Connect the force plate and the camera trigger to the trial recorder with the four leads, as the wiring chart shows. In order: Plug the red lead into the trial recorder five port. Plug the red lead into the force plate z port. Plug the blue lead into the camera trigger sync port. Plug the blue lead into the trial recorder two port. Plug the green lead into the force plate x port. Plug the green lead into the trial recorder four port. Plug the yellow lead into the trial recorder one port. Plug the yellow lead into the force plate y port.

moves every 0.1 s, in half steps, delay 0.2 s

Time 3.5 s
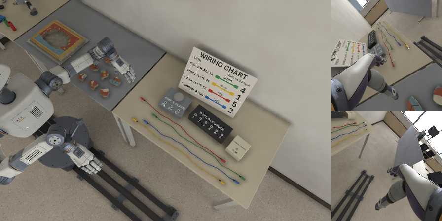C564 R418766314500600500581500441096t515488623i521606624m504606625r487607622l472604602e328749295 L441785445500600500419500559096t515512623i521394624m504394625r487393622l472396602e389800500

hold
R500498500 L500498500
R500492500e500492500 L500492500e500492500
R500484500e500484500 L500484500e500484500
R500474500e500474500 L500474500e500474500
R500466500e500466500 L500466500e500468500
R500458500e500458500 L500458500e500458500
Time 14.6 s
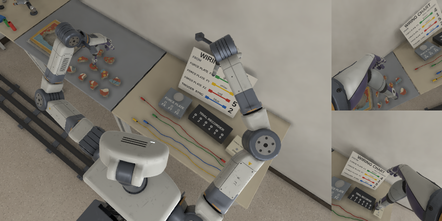C564 R562687395500600500561500579096t515488623i521606624m504606625r487607622l472604602e579670305 L432706422500600500439500421081t515512623i517395624m505438610r488436615l474423610e376721371

Ll500502473
Ll500499491
Lr500500499l500499497
Ll501500499
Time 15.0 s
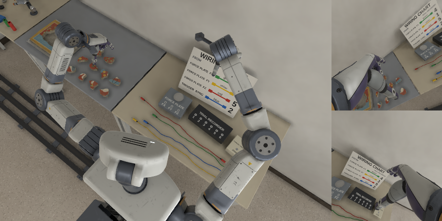C564 R562687395500600500561500579096t515488623i521606624m504606625r487607622l472604602e579670305 L432706422500600500439500421072t515512623i515395624m506456575r490460568l478462563e376721371

Ri499500500m500493500r500499500
Ri497500500m500467494r500480501l501492504
Ri495500500m501445473r501448487l503463506
Ri495500500m502449457r502437457l507439486
Rm502472461r502458447l506447460
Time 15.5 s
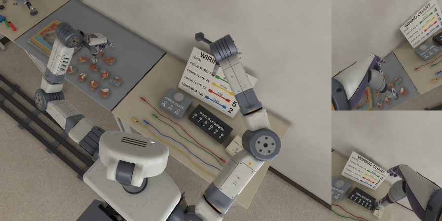C564 R562687395500600500561500579096t515488623i520606624m504594625r487602622l472603603e579670305 L432706422500600500439500421072t515512623i515395624m506456575r490460567l479461560e376721371

Rm501492478r502486461l505473456
Rm500497492r501499487l501496474
Rm500500494r500500498l500500491
Rr500500498
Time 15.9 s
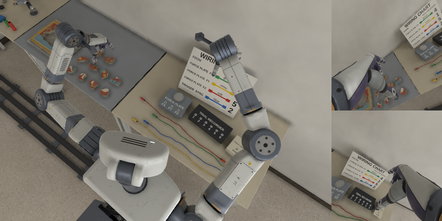C564 R562687395500600500561500579072t515488623i515605624m506544579r490540570l479538567e579670305 L432706422500600500439500421072t515512623i515395624m506456575r490460567l479461560e376721371

Rr500501497l500500498
Rr500500498l500500498
Rr500500498
Rr500500499l500500498
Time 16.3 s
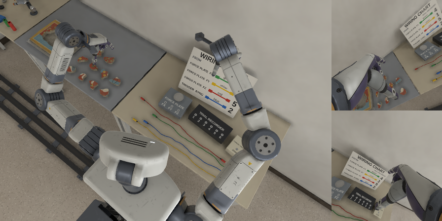C564 R562687395500600500561500579072t515488623i515605624m506544574r490540567l479539562e579670305 L432706422500600500439500421072t515512623i515395624m506456575r490460567l479461560e376721371

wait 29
Re498486493
Re496474486
R495502503501500502500t500506502i500488502e496472486 L500502500t500494502i500512502
R476518518507496512500t500512502i500483502e499492498 L504510499501500502500t500488502i500517502
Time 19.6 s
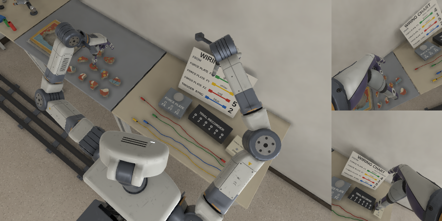C564 R562687395500600500561500579072t515488623i515605624m506544574r490540566l478539560e579669305 L432706422500600500439500421072t515512623i515395624m506456575r490460567l479461560e376721371

R454536534513492527500t500511501i500485501e508522507 L508520500503500503500t500489501i500515501
R424556553520490546500t500511500i500489500 L512528503505500506500t500489500i500511500
R402564563526490562500t500509499i500489500 L513534504507500506500t500491499i500511500
R384560562528492575500t500510500i500489500 L516540503508500509500t500490500i500511500
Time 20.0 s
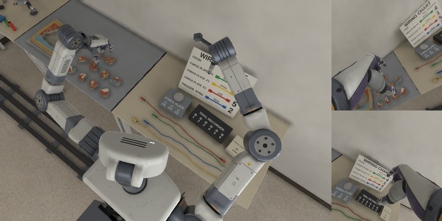C564 R556691400488599506558502581052t515499625i515588626m506544574r490540566l478539560e579668304 L433709422499600501439500421052t515501625i515412626m506456575r490460567l479461560e376722370

R378548554527494585500t500511500i500489500 L516546503508500509500t500489500i500511500
R382528540523496590500t500511500i500488500 L518550501509500511500t500489500i500512500
R393514531521500592500t500510500i500488500 L520552502509500511500t500490500i500512500
R408498521516502594500t500509500i500494500 L522554502509500511500t500491500i500506500
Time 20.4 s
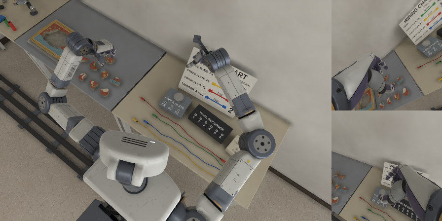C564 R529702413436574521548517586030t515513625i515573626m506544574r490540566l478539560e583689310 L436718423492599507439501421030t515487625i515427626m506456574r490460567l479461560e377728369

R425486513512504595500t500510500i500495500 L520554502509500511500t500490500i500505500
R445474509507506596500t500510500e490614505 L520554502509500511500t500490500
R463468506505506595500t500509498i501487497m500500499r500500499l500501499e483616501 L520554502511500512500t500491498i501513497m500500499r500500498l500500499
R485464502504506593500t500504500i500499500m500500501r499500500 L520554504512502510500t500496500i500501500m501500500r500500499
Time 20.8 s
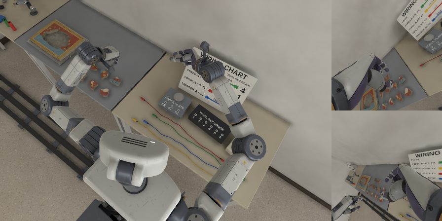C564 R513699416407527527535534587016t515524625i515566626m506544574r490540566l478539560e583705312 L439728423485598513439501421016t515476625i515434626m506456574r490460567l479461560e377732367

R502466499502508592500m500500501r500500501 L520556502510502509500m501500500
R522468496501508594500r500500501l501500500 L520554502509500511500i499494501m500500501r500500501
R538472492499508594500 L522554502509500511500m499500500
R555478491499508594500 L522554502511500512500
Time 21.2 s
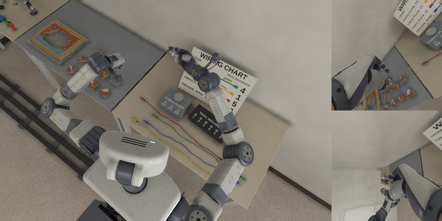C564 R511688417414460532509549587010t515529625i516563626m506544575r490540566l478540559e579731310 L444740424477595520438502421010t515471625i515436626m507456574r490460566l479461559e377736365

R568486489497508595500 L520556502509500511500
R581500486497508595500 L520554504509500511500e496494499
R594510484499510594500e476568468 L520554504510500509500e498492501
R604526479500512592500e500546465 L522554502512500510500
